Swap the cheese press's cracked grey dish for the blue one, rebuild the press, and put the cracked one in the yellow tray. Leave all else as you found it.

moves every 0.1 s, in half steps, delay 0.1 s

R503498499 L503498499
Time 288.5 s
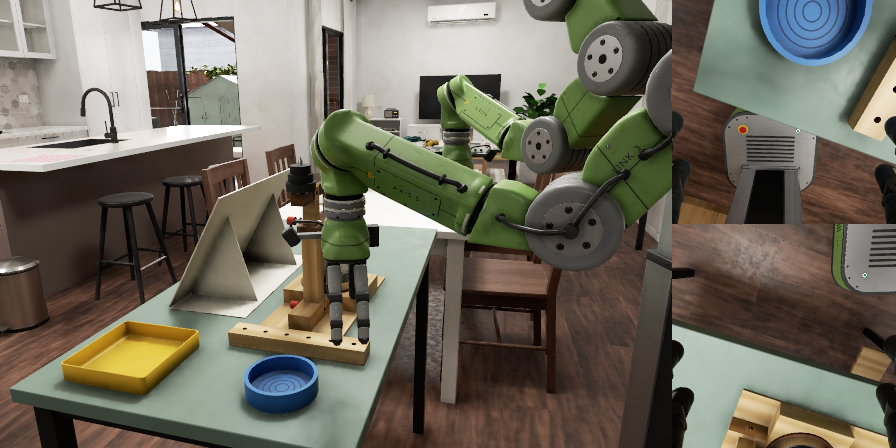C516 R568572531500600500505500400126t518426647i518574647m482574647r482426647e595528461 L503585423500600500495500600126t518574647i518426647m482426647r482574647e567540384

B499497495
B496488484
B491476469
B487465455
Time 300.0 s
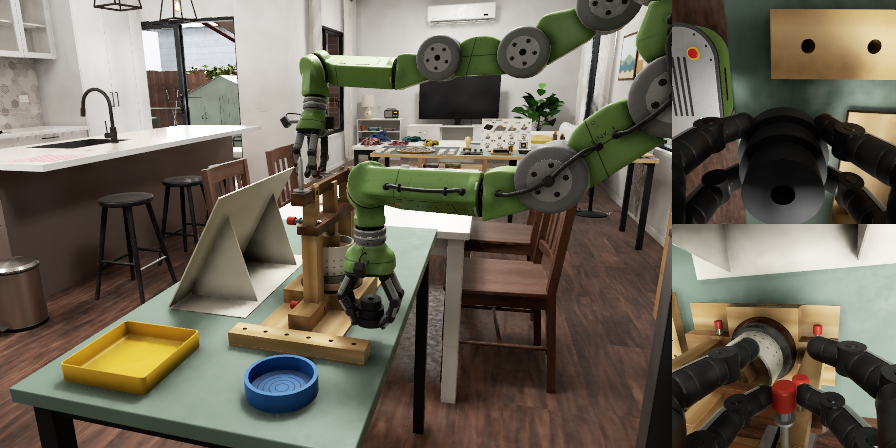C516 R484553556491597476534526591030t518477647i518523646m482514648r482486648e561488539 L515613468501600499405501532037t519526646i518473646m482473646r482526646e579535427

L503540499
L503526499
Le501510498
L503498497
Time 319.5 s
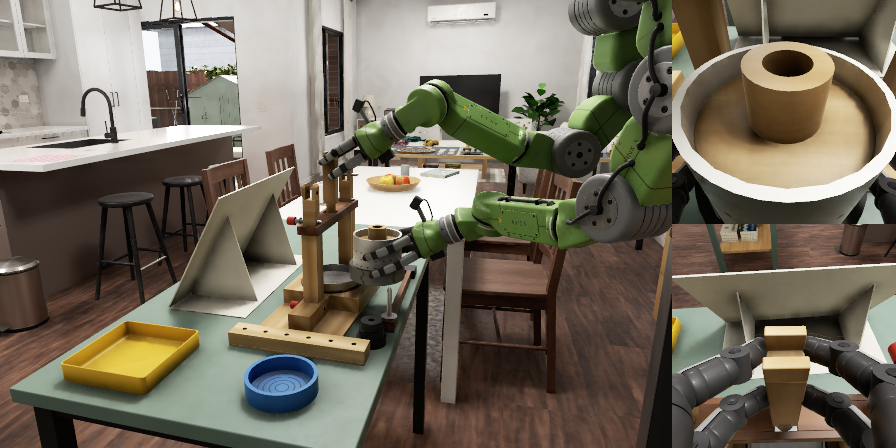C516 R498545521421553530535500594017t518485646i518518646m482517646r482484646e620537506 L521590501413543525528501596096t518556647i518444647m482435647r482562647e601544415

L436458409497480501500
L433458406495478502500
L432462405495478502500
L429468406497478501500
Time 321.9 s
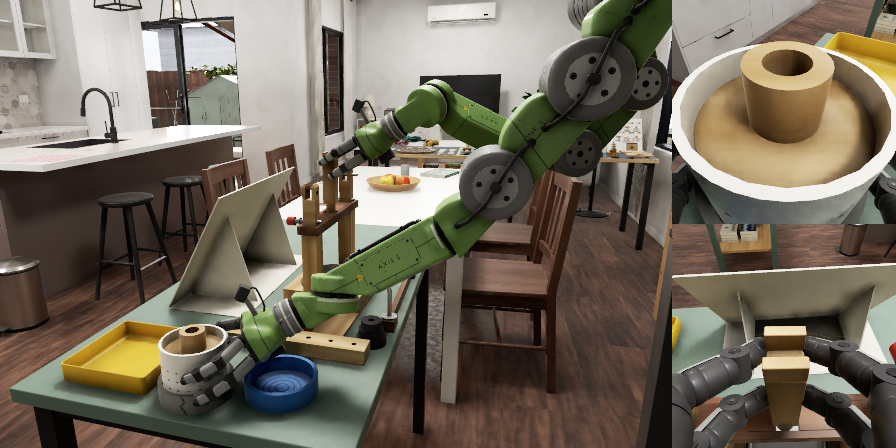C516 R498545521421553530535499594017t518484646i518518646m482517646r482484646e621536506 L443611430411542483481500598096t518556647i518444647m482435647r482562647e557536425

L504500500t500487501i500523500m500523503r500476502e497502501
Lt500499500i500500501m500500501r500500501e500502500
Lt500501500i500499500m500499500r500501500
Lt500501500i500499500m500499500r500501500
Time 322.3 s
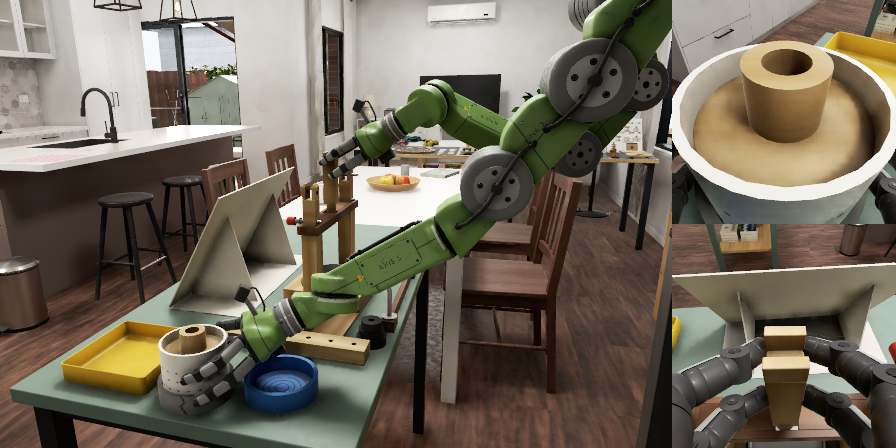C516 R498545521421553530535499594017t518484646i518518646m482517646r482484646e621537506 L443611430411542483481500598100t518558647i518442647m482433647r482564647e557536425

L503490499t500502500i500499500m500499500r500501500
L503480499t500502500i500498500m500498500r500502500
L503472499t500511500i500488500m500495500r500508500e526514493
L504472500t500511500m500495500r500508500e524514494
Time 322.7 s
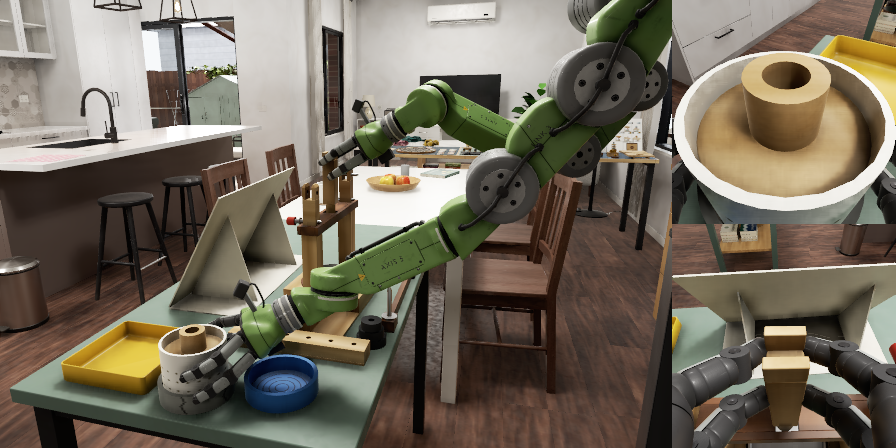C516 R498545521421553530535499594017t518484646i518518646m482517646r482484646e621537506 L443608429411543483481500598110t518563647i518437647m482430647r482569647e561538424

L504482501r500504500e514508497
Lr500499500
Lm500501500
Lm500502500
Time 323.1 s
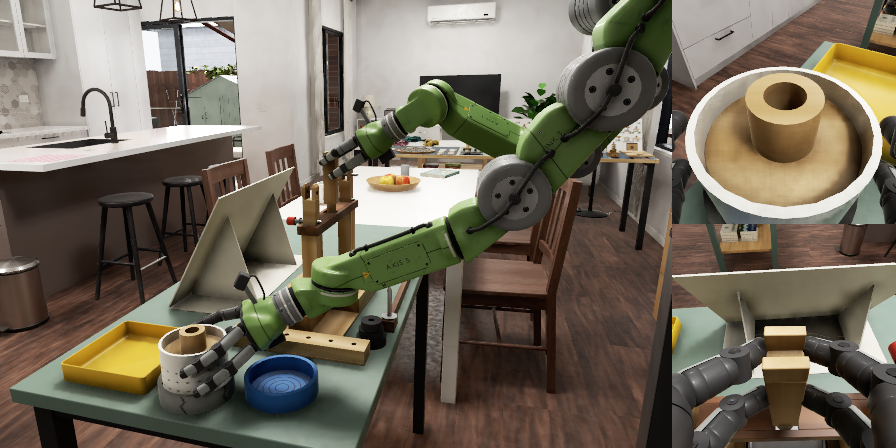C516 R498545521421553530535499594017t518484646i518518646m482517646r482484646e621537506 L443606430411543483481500598126t518571647i518429647m482427647r482571647e563539424

L503496499t500497500i500502500r500499500
Lt500492500i500508500m500506500r500493500
Lt500490500i500511500m500511500r500489500
Lt500491499i500511499m500510499r500490499
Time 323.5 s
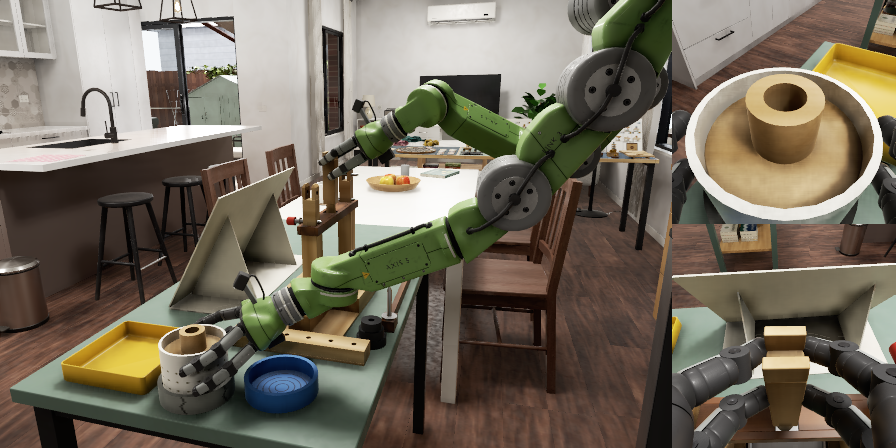C516 R498545521421553530535499594017t518484646i518518646m482517646r482484646e621537506 L443606430411543483481500598110t518563647i518437647m482435647r482564647e563540423

L502498501t500494499i500511499m500510499r500490499
Lt500495500i500504500m500509500r500496500
Lt500504500i500500501m500501500r500501500
Lt500495502i500518501m500515501r500483501
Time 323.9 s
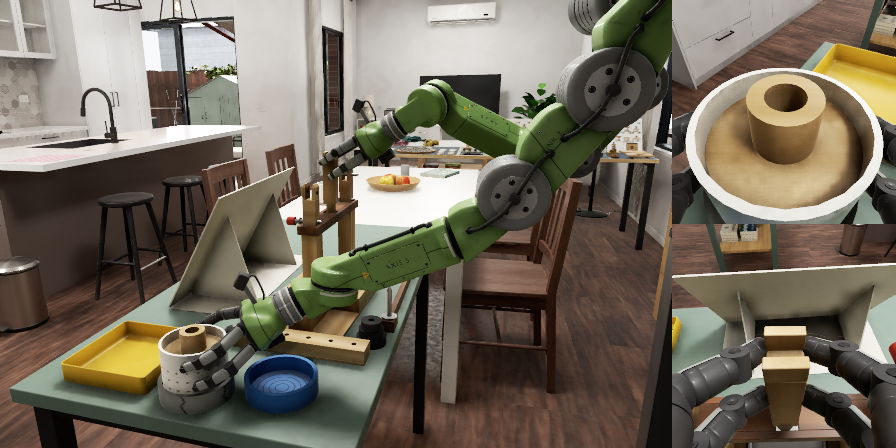C516 R498545521421553530535499594017t518484646i518518646m482517646r482484646e621537506 L443606430411543483481500598101t518559647i518442646m482442646r482559647e563539424

Lt500482502i500536498m500532499r500465499
Lt500471500i500548493m500546495r500453494
L502494501r500453494
L502478501t500474500
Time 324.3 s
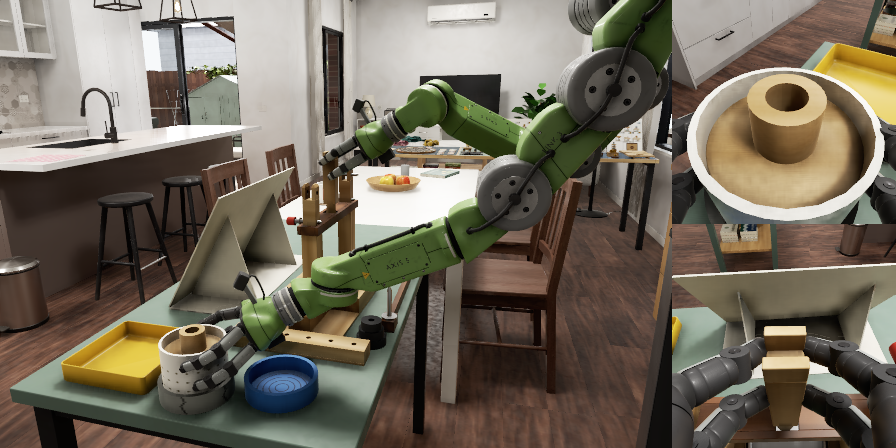C516 R498545521421553530535499594017t518484646i518518646m482517646r482484646e621537506 L443606429411543483481500598096t518557648i518445647m482444647r482556647e563539423

L502458501
Ri500462477r500535480e498498499 L499440502e526508493
L508438501i500546493e528508494
L528452500e538510491
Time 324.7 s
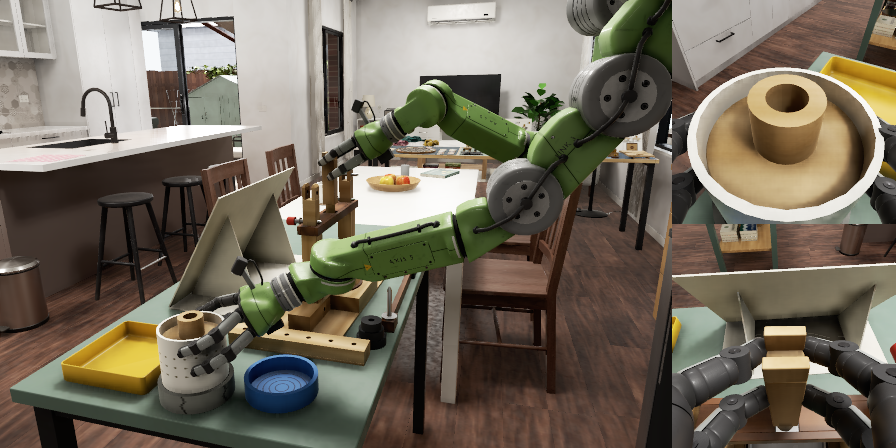C516 R498545521421553530535499594017t518484646i518518646m482517646r482484646e621537506 L443597430411543483481500598096t518557648i518445647m482445647r482557647e569541422

L548470499e552514488
L580494499499502502500e577526483
L601498498
L612504498499502502500
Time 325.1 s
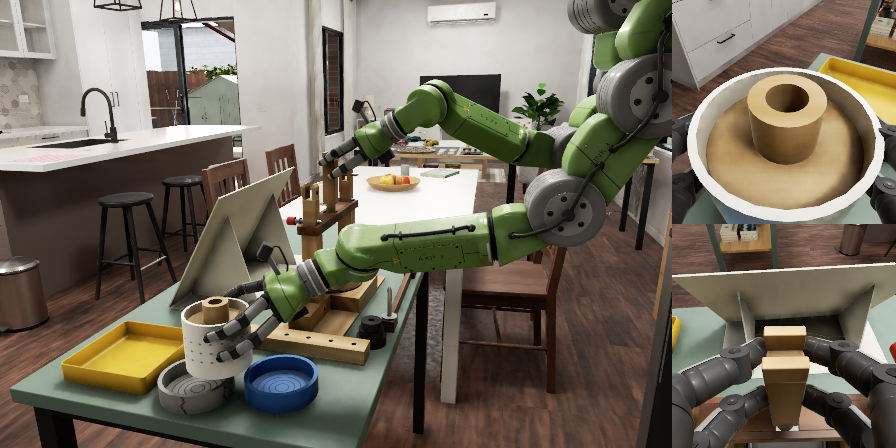C516 R498545521421553530535499594017t518484646i518518646m482517646r482484646e621536506 L459595429411543484482500598096t518557648i518445647m482445647r482557647e586546418

L606500498
L581500497499502502500
L550500498
L523498502
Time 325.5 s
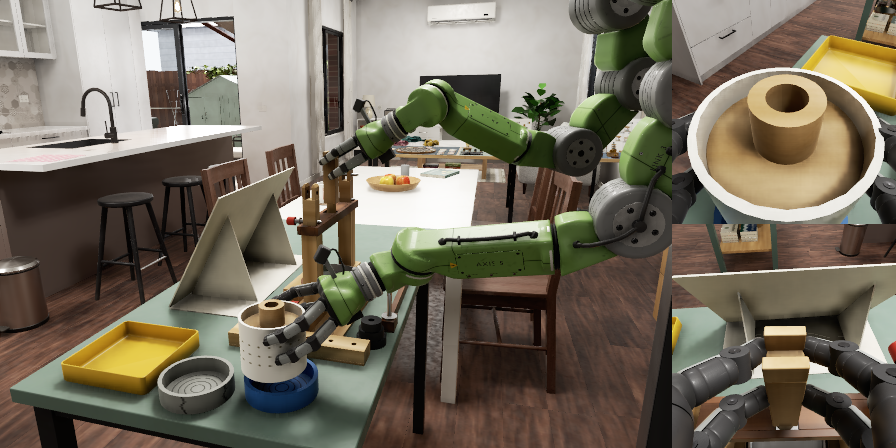C516 R498544521421553530535499594017t518484646i518518646m482517646r482484646e621536506 L477595429411543485483500599096t518557648i518445647m482445647r482557647e602547413

hold
hold
hold
L505502498500500500500
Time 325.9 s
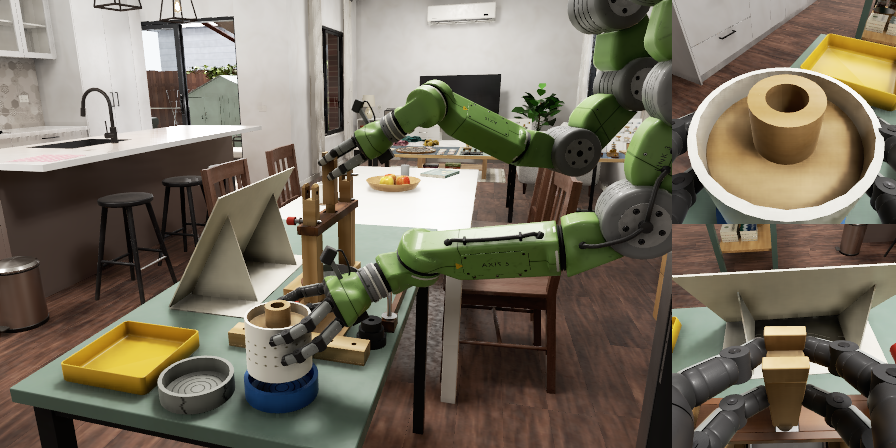C516 R498545521421553530535499594017t518484646i518518646m482517646r482484646e621536506 L477596429411542485483500599096t518557648i518445647m482445647r482557647e603547413

L503510497501500498500
L503516499
L502516501
L504520501
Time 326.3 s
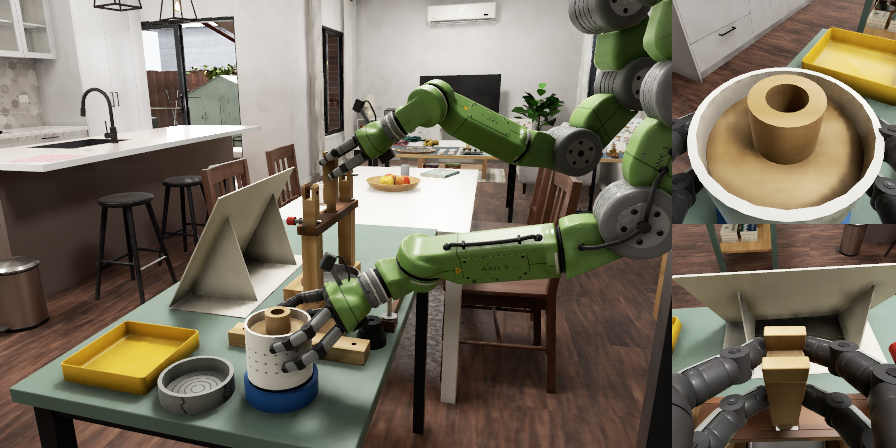C516 R498545521421553530535499594017t518484646i518518646m482517646r482484646e621536506 L477600429411544485483500599096t518557648i518445647m482445647r482557647e602547413

L502520501
L504524500
L504520501
hold
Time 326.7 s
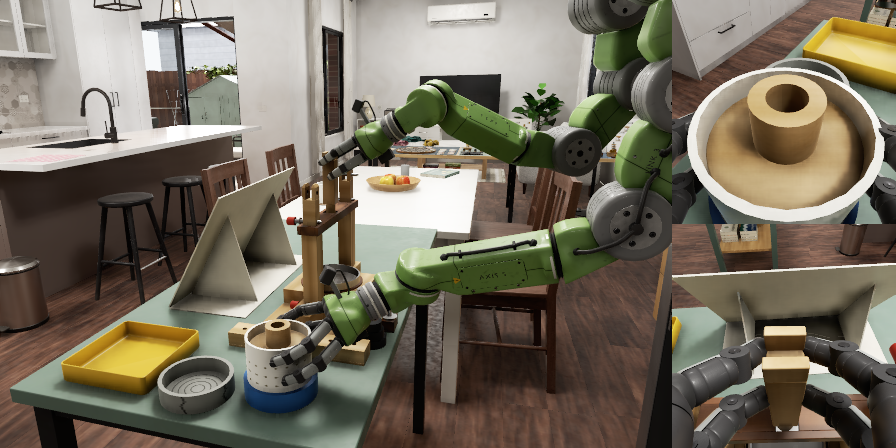C516 R498545521421553530535499594017t518484646i518518646m482517646r482484646e621536506 L477606429411543485483500599096t518557648i518445647m482445647r482557647e600548414

L504500501
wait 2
L503500499t500482501i500535497m500534498r500464498
Lt500493501i500512501m500512501r500488501
Lt500501500i500499500m500499500r500501500
L502502501t500501500i500499500m500499500r500501500
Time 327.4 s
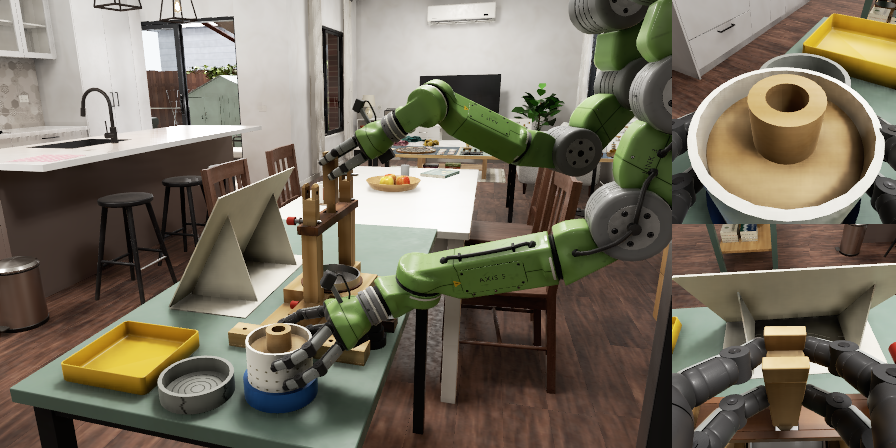C516 R498545521421553530535499594017t518484646i518518646m482517646r482484646e621536506 L477606429411543485483500599099t518559648i518444647m482443647r482558647e600548414

L500510500t500501500i500499500m500499500r500501500
L500518500t500502500i500499500m500499500r500502500
L500520500499500502500t500505500i500494500m500495500r500505500
L499518502t500510499i500488500m500488500r500512500
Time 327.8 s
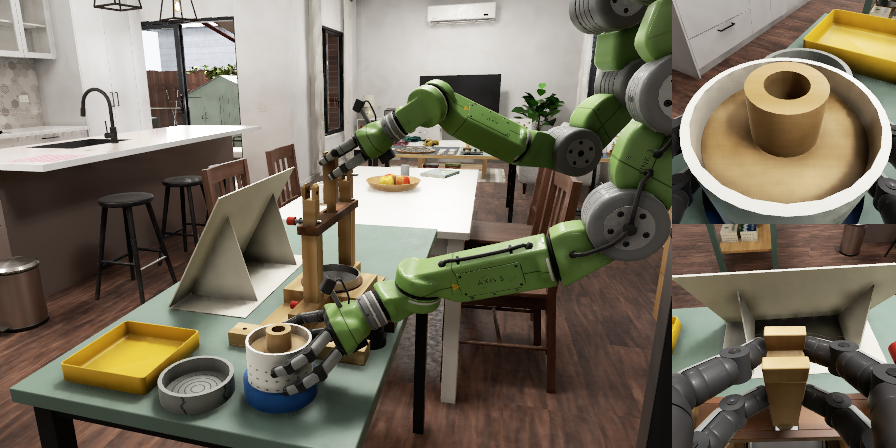C516 R498545521421553530535499594017t518484646i518518646m482517646r482484646e621536506 L477608429411542485483500599106t518562647i518440647m482440646r482560646e598548415

L503518499t500509499i500489500m500486500r500515499
Lm500489499r500511499
Li500498500m500498500r500501500
Lm500503501r500497501
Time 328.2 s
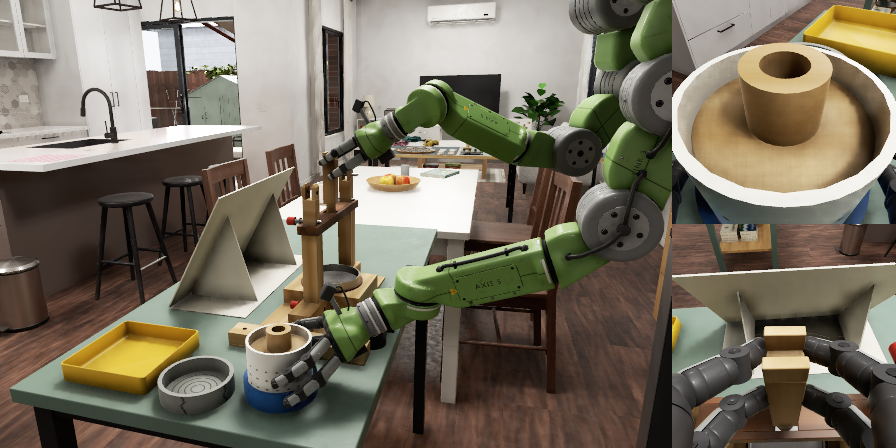C516 R498545521421553530535499594017t518484646i518518646m482517646r482484646e621536506 L476611429411543485483500599126t518571646i518429647m482425646r482575646e597549415

Lt501494500i500503500m500504501r500495501
Lt501487500i500509500m500509500r500492500
L502498501t500489500i500512500m500512500r500488500
Lt500493500i500512500m500511500r500488500
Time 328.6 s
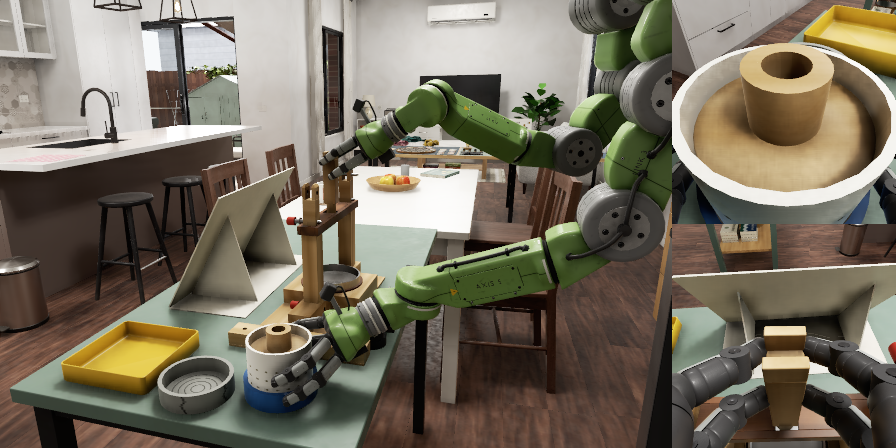C516 R498545521421553530535500594017t518484646i518518646m482517646r482484646e621536506 L477611429411542485483500599106t519560647i518438647m482435647r482566646e597548415

Lt500496500i500510500m500499500r500501500
Lt500496500i500499500
Lt500500501i500507501m500510502r500489502
Lt500491502i500525500m500529502r500470502
Lt500479501i500542496m500544499r500455499
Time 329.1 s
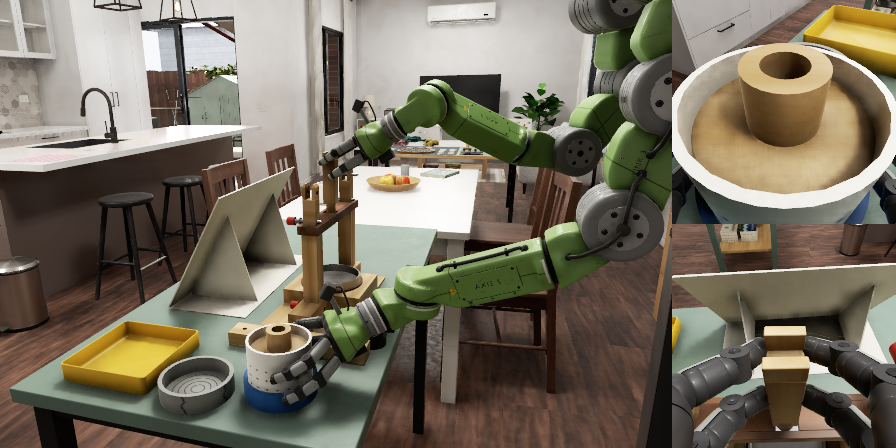C516 R498545521421553530535499594017t518484646i518518646m482517646r482484646e621536506 L477611429411542485483500599099t519558647i518443647m482435646r482565646e597548415

Lt500473500i500545494m500549497r500450497
R502498501 L502494501
R500498506494500498500 L502474501
R498496510491500496500 L505452504
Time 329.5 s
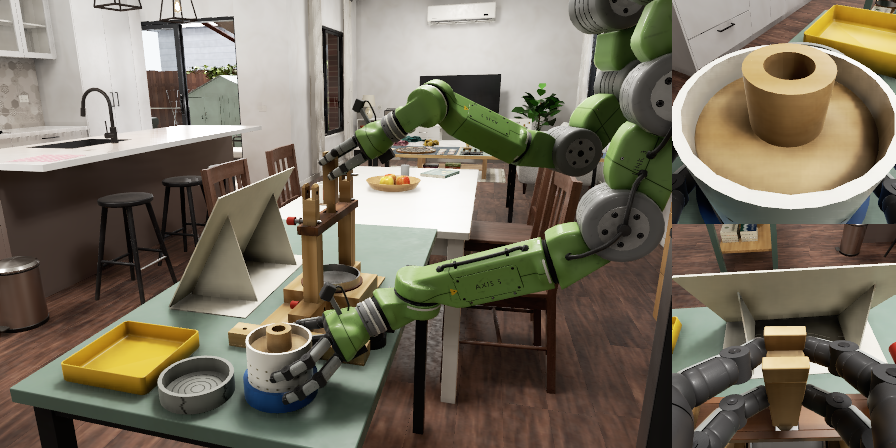C516 R498545521421554530535500594017t518484646i518518646m482517646r482484646e620536506 L477611429411543485483500599095t519557647i518445647m482437646r482564646e598548415

R500496511489500496500 L509436521501504503500
R502496511489500496500 L524434537501508503500
R500494511489502496500 L539446560499512504500
R500494511489502496500 L550464577499516504500
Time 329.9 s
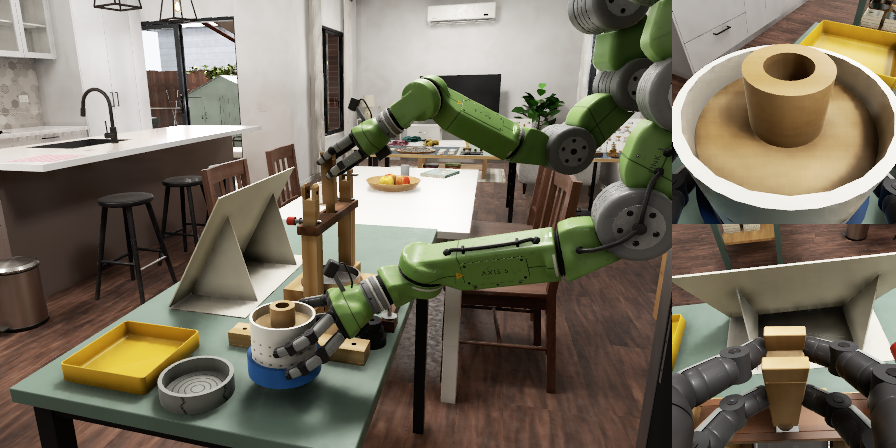C516 R497545523423559525536506593017t518484646i518518646m482517646r482484646e617535507 L480599435410542488487500599095t519557647i518445647m482437646r482564646e604547412

R500496506493500497500 L553472589499518504500
R501500503 L554474594499518504500
L555474596500520504500
L558472595500520504500
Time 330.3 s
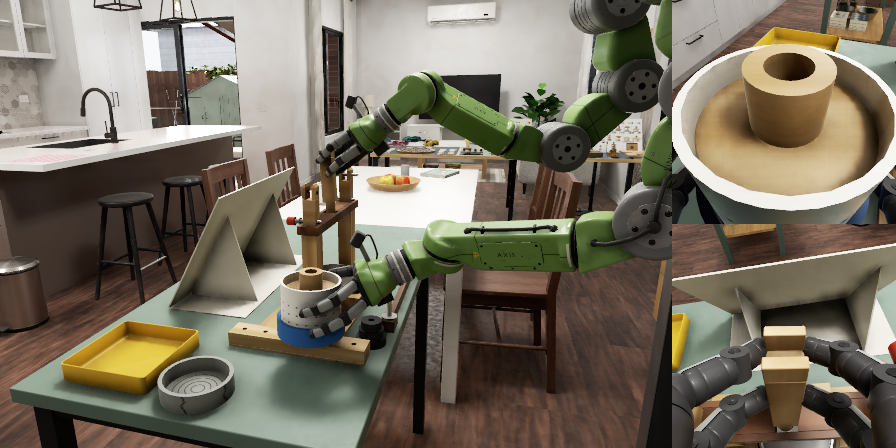C516 R496544525424561523536510593017t518484646i518518646m482517646r482484646e616534507 L492594455409541499500501600095t519557647i518445647m482437646r482564646e607546408

L558472595500520504500
L560472596500520504500
L557472597499520504500
L557474597499520502500
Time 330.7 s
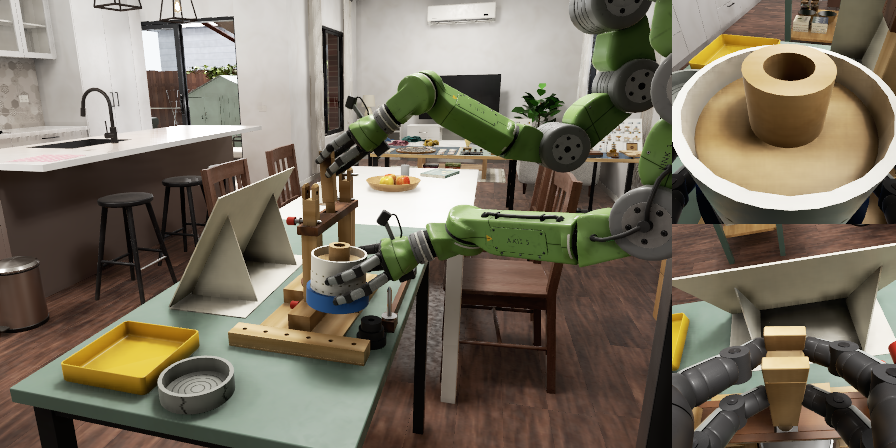C516 R496544525424561523536510593017t518484646i518518646m482517646r482484646e616534507 L504589476408538512514502599095t519557647i518445647m482437646r482564646e605546408

L562484595502520501500
L565494592500518500500
L569506589501518498500
L570520580502516494500
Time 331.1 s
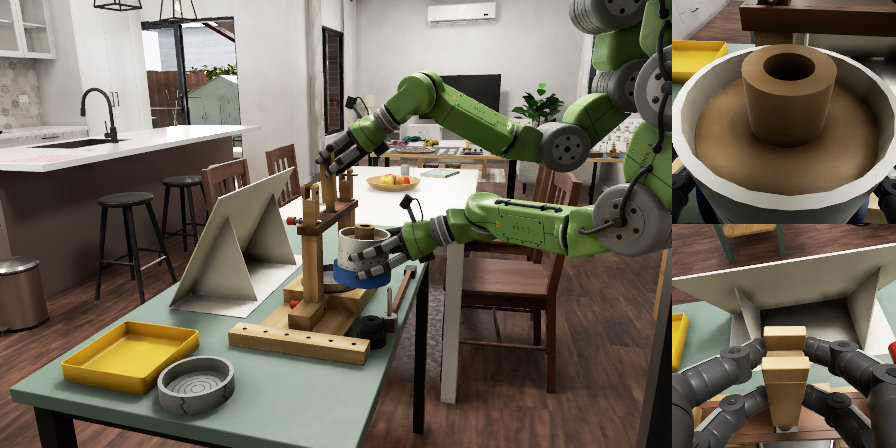C516 R496544525424561523536510593017t518484646i518518646m482517646r482484646e616534507 L517587496411538524527503596095t519557647i518445647m482437646r482564646e602546412

L561526564501512492500
L548524547500508494500
L529514524
hold
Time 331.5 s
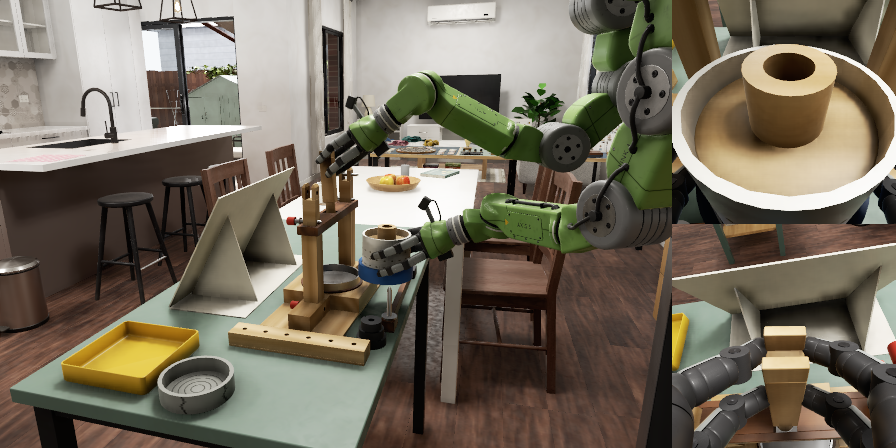C516 R496544525424561523536510593017t518484646i518518646m482517646r482484646e616534507 L529593509415542531534501594095t519557647i518445647m482437646r482564646e600547418

hold
L501494498
hold
hold
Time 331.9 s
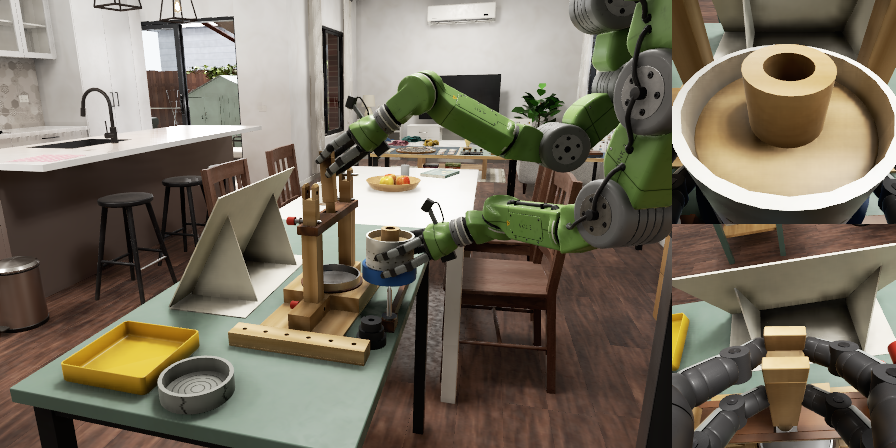C516 R496544525424561523536510593017t518484646i518518646m482517646r482484646e616534507 L529593510415542531535501594095t519557647i518445647m482437646r482564646e600546418

hold
L483496506
R505496498 L463498513501500498500
L450498517
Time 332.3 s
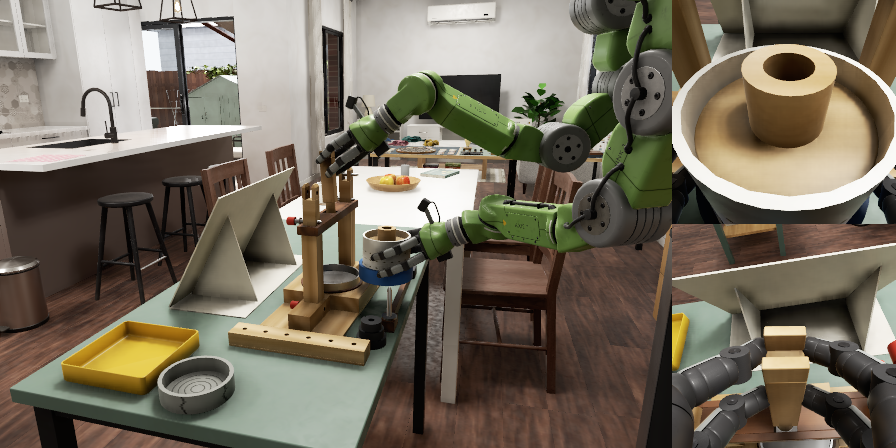C516 R497544525424561523536510593017t518484646i518518646m482517646r482484646e616534507 L525593511415543531535500594095t519557647i518445647m482437646r482564646e599546420

L446498518501502498500
Rt500525488i500462476r500535481 L445494520
L448494518
L447494520
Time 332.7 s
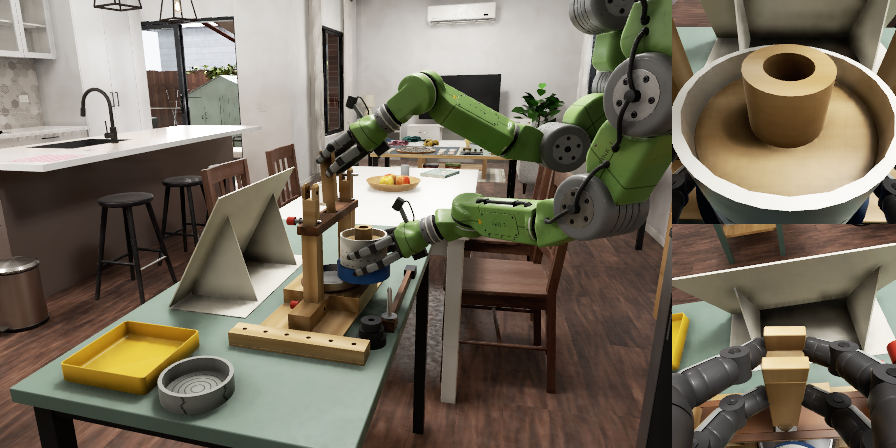C516 R497544525424561523536510593017t518484646i518517646m482517646r482484646e616534507 L512594516416543532535500594095t519557647i518445647m482437646r482564646e595545428

L447494520
L450494519
L456494515r500449497
L470492512
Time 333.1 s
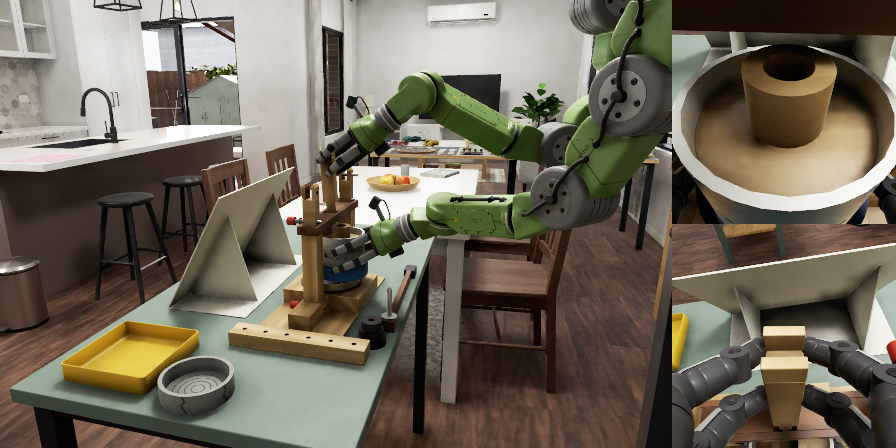C516 R497544525424561523536510593017t518484646i518517646m482517646r482484646e616534507 L501594520416543532535500594095t519557647i518445647m482437646r482564646e589543435

R503500497 L483494506
R503504497 L493502502
R504508495 L497508501
R504510495 L501514498
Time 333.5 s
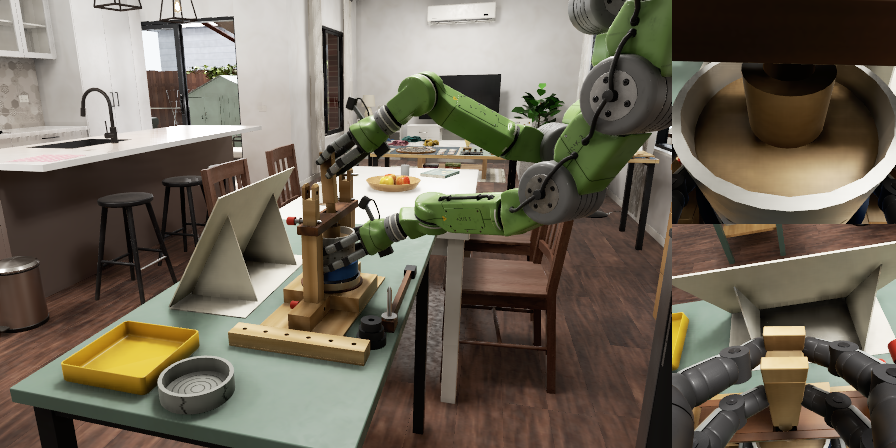C516 R497546525424561523536510593017t518484646i518517646m482517646r482484646e617534507 L498595521416544532535500594095t519557647i518445647m482437646r482564646e587542438

R504512495 L503512499
L503516497
R503500497 L503514499
hold
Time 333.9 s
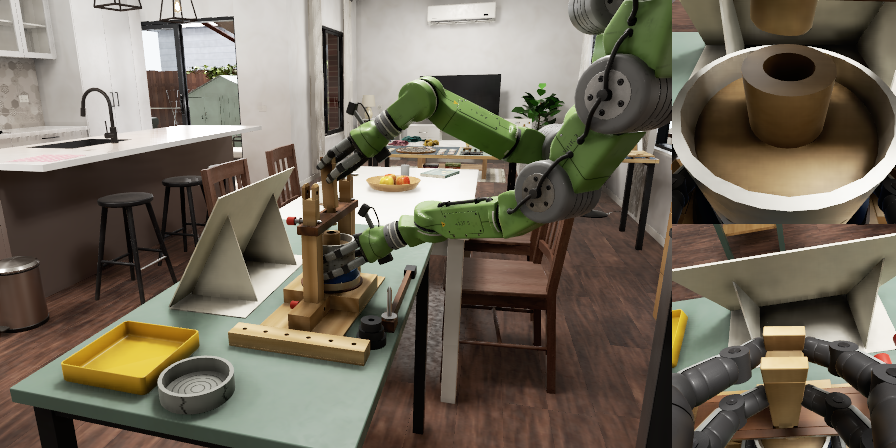C516 R497547524424561523536510593017t518484646i518517646m482517646r482484646e617535507 L497600521416543532535500594095t519557647i518445647m482437646r482564646e586542440

hold
L503498497
hold
L501502498t500481501i500534498m500537501r500461501
R501504496 Lt500494501i500511501m500513502r500487502
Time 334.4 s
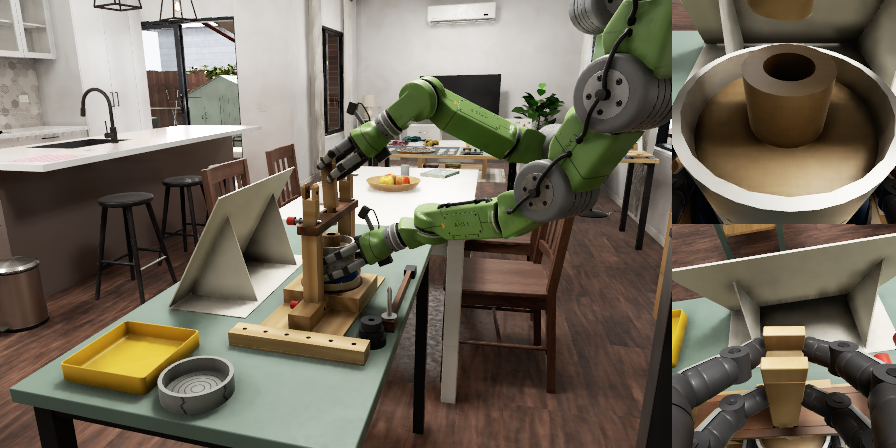C516 R497547524424561523536510593017t518484646i518517646m482517646r482484646e617535507 L497600522416543532535500594096t519557647i518445647m482437646r482564646e586542440

R501508496 L503500497t500501500i500499500m500499500r500501500
R501508496 Lt500501500i500499500m500499500r500501500
R499506497 Lt500501500i500499500m500499500r500501500
R499504497 Lt500502500i500499500m500499500r500502500
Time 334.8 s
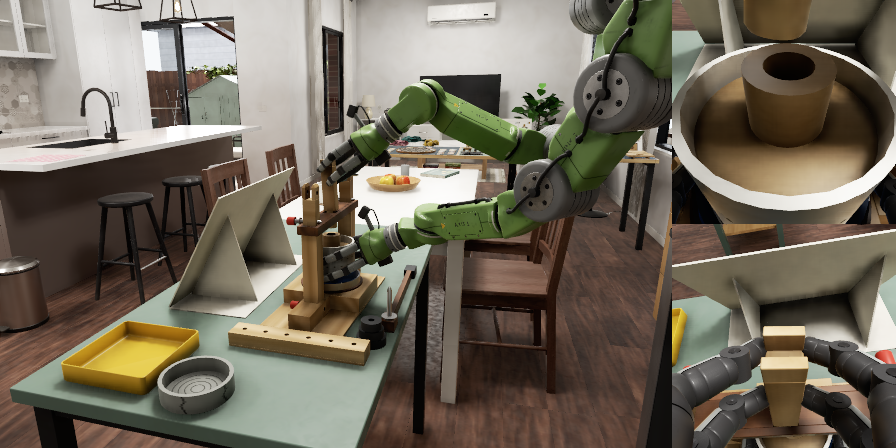C516 R497549524424561523536510593017t518484646i518517646m482517646r482484646e618535507 L497600522416543532535500594101t519559647i518443647m482434646r482567646e586542440

R498500499 Lt500506500i500493500m500495500r500505500
R501500498503498503500 Lt500510500i500486500m500492501r500508501
R507502494506498507500 Li500488500m500495501r500504501
R510504491508498507500 Li500494500m500501501r500499501
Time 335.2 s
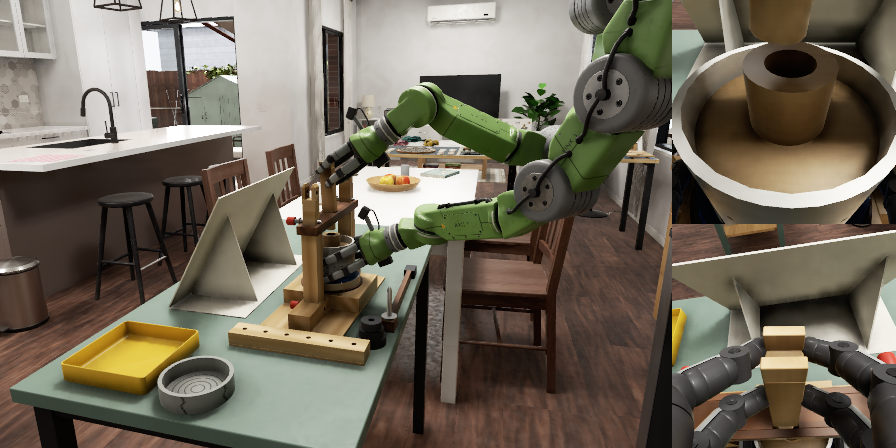C516 R497550524423559524535509593017t518484646i518517646m482517646r482484646e619536507 L498600521416543532535500594123t519569647i518430647m482426646r482575646e586542440

R508504490510498506500 Lt500502499m500503500r500496500
R505502493507500505500
R503500497
hold
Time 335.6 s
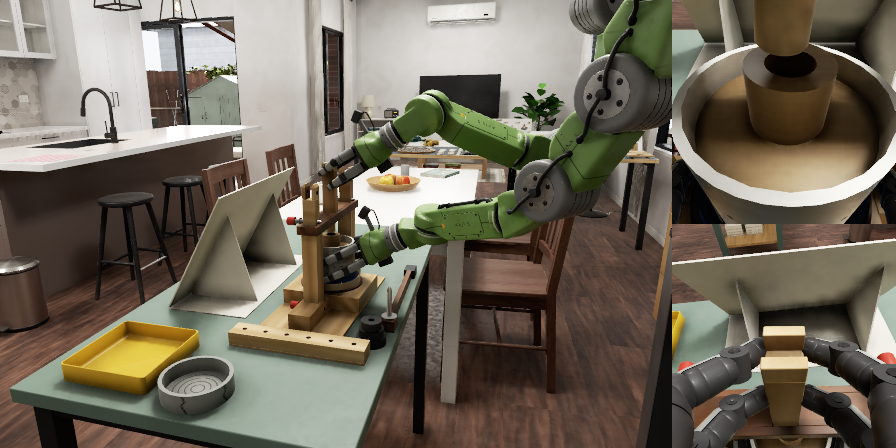C516 R498551523421555526534505594017t518484646i518517646m482517646r482484646e622537507 L498600521416543532535500594126t519571646i518429647m482429647r482571646e586542440

hold
R501502492509500499500i500463477m500464480 L521498491
R501504485516500498500 L543496482
R502510488511500498500 L556496477
R504514495 L563496475
